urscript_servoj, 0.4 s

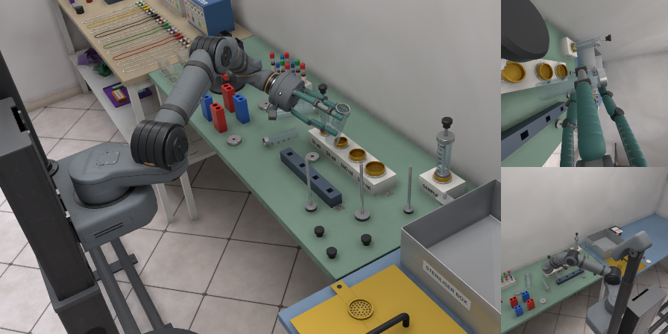R joints 30 -66 67 70 -100 97 -9, 699 -46 176, 45 -83 -34, 53 -6 84, 56. Torso joints 765. Base. Camera -49 -1159 1069, 31 73 -60, 87 -47 -13
servoj([0.5164, -1.1581, 1.1682, 1.2219, -1.7416, 1.6981, -0.1525])
rq_move(143)
set_torso([0.765])
set_base([0.000, 0.000, 0.0000])

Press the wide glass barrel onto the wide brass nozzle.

servoj([0.3691, -0.9316, 1.4279, 1.0966, -2.1458, 1.9285, -0.1993])
rq_move(160)
